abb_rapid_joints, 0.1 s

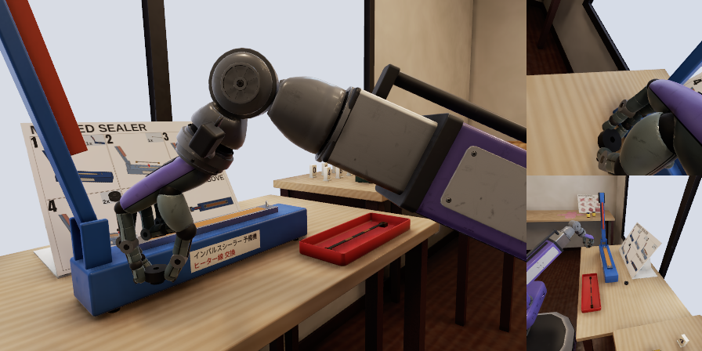R joints -45 116 63 -4 -79 6, 473 428 82, 0 0 -100, 78 62 0, 19, tips 15 30 121, 24 63 123, 6 64 122, -8 30 73, -17 30 64. Torso joints 346. Base. Camera 111 574 236, 75 -65 -13, -66 -75 -4
MoveAbsJ [-45.1,115.9,62.8,-4.3,-78.9,6.2], vmax, fine, tool0;
g_MoveTo 18.8;
Set_thumb [15.2,29.7,121.2];
Set_index [24.0,62.7,122.7];
Set_middle [5.6,64.2,122.4];
Set_ring [-8.2,30.0,72.7];
Set_little [-16.7,30.3,63.8];
Set_torso [345.6];
Set_base [0.0,0.0,0.0];

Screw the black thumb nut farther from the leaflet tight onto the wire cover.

MoveAbsJ [-37.6,117.2,93.1,5.8,-80.5,-8.7], vmax, fine, tool0;
g_MoveTo 4.2;
Set_thumb [17.3,48.5,114.3];
Set_index [22.2,52.8,120.0];
Set_middle [5.4,54.9,119.0];
Set_ring [-8.2,29.0,68.8];
Set_little [-15.7,29.5,60.4];
Set_base [0.0,0.1,0.0];
